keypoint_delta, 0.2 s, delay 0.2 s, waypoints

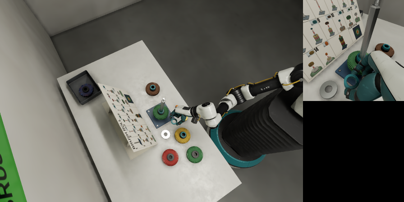R 160 1027 280, -33 87 -37, -74 0 67, 18, tips 14 23 124, 15 68 126, 7 45 62, -10 43 56, -22 42 51. Base. Camera 1145, 2 93 37, 100 -2 0

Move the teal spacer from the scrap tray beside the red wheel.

R487518406517499496533498466t501513498i502487497m500499501r500500500l501499501 B501500500
